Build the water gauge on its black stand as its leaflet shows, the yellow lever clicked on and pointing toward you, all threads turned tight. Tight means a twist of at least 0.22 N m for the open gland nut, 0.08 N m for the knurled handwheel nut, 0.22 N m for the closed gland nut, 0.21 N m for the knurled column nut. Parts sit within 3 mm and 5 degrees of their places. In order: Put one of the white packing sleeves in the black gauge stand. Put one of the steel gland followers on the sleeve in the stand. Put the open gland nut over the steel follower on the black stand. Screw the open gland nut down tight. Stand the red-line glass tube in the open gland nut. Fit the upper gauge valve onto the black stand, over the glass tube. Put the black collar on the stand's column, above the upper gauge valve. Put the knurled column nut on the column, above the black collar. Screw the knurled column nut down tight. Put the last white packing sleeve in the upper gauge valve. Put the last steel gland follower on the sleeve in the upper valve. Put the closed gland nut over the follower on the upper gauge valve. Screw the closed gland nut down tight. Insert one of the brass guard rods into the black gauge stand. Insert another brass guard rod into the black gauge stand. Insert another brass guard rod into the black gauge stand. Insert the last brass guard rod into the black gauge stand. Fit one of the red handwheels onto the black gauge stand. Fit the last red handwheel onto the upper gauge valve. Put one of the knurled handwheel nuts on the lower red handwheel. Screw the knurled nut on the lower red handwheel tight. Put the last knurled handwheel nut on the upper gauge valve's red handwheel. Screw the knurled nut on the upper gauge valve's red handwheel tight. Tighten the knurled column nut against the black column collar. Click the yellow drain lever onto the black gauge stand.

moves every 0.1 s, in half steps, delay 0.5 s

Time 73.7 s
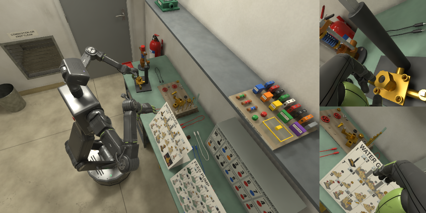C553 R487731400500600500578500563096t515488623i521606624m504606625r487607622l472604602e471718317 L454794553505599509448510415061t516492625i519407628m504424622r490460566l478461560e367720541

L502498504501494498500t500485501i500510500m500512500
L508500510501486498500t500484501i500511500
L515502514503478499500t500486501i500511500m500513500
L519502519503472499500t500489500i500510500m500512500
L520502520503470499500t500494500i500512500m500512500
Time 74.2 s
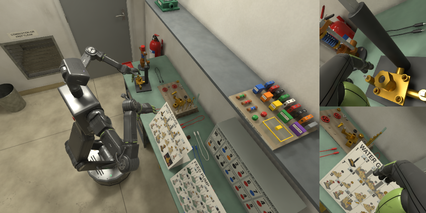C553 R487731400500600500578500563096t515488623i521606624m504606625r487607622l472604602e471718317 L454794553505599509448510415096t515512623i523396625m506394625r490460566l478461560e367720541

L519502519504472498500t500494500m500510500
L515502514504478498500t500496500i500504500m500505500
L508500510503484499500t500496500i500502500m500502500
L502500504t499500500
L499498502500498500500t500495500i500505500m500504500r500499499l501500499
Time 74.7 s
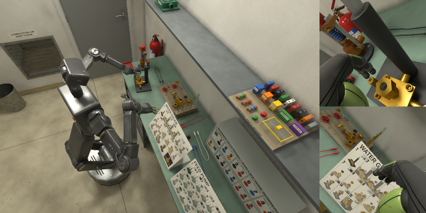C553 R487731400500600500578500563096t515488623i521606624m504606625r487607622l472604602e471718317 L458795557504599511467512406063t515492625i523414626m506414625r490460566l478461560e376722539

L497498501t500498500i500501500m500502500r500499500
Lt500490499i500504499m500505499r500500498l500500498
L498500499t500501500i500498500m500498500r500500501l500501500
L496506500l500500501
L496516500
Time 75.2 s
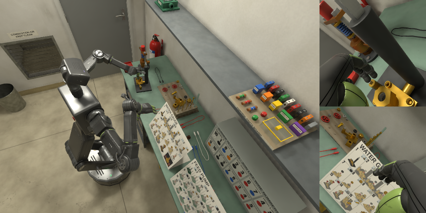C553 R487731400500600500578500563096t515488623i521606624m504606625r487607622l472604602e471718317 L461796560503599513479514403053t515488625i523420625m506420625r490460566l479461560e382724537

L497526501500502500500t500502500
L497530501
L496524500
L497516501
hold
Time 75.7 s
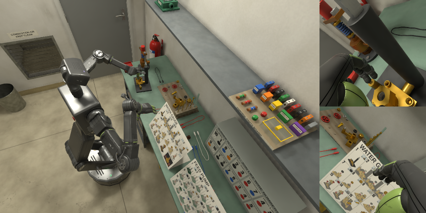C553 R487731400500600500578500563096t515488623i521606624m504606625r487607622l472604602e471718317 L461798560503599513479514403051t515486625i523420625m506420625r490460566l479461560e382725537

hold
L498498499
hold
Lt500495500i500505500m500505500
hold
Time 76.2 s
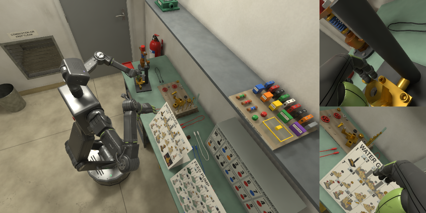C553 R487731400500600500578500563096t515488623i521606624m504606625r487607622l472604602e471718317 L461804560503599513479514403052t515487624i523420625m506419625r490460566l479461560e383728536

Lt500495500i500505500m500505500
Lt500496500i500505500m500505500
Lt500496500i500505500m500505500
Lt500496500i500505500m500505500
Lt500501500i500505500m500505500
Lt500499500i500501500m501500500
Lt501487497i500506498m500505498r500500498l500500499
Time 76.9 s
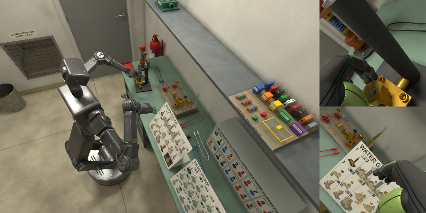C553 R487731400500600500578500563096t515488623i521606624m504606625r487607622l472604602e471718317 L461804560503599513479514403042t515482625i523425626m506425625r490460566l479461560e384728536

Lt502473493i499511497m499510496r500500497l500500497
Lt503465488i498516495m499515494
Li498516495r500500497l501500497
Li498518495m500516494r500500497l501499497
hold
Lr500500497l500500498
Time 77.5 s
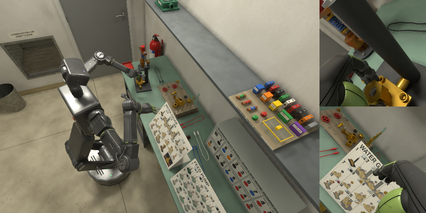C553 R487731400500600500578500563096t515488623i521606624m504606625r487607622l472604602e471718317 L461804560503599513479514403033t515478624i524430625m506430625r490459565l479461559e383728536

Lm499516494r500500497l500500498
hold
Lr499499497l500499498
L497496501
hold
Lr500499499l500499499
